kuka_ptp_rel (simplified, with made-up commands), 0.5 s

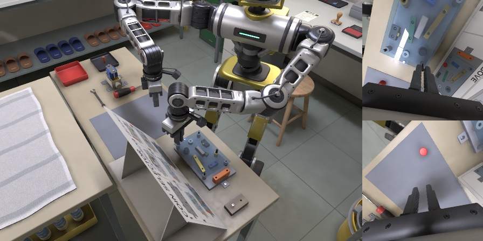R joints 101 63 -105 121 -88 83 -72, 372 -251 96, 0 0 -100, 78 63 0, 18. L joints 74 -10 -72 58 -115 98 140, 476 -93 64, 0 0 -100, 97 -23 0, 7. Torso joints 365. Base. Camera 1008 202 803, -61 -33 -73, -47 88 0

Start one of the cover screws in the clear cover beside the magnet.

L: PTP_REL {A1 -0.44, A2 0.20, A3 -0.26, A4 0.23, A5 -0.19, A6 -0.35, A7 0.07}
L: GRIP(0.0)
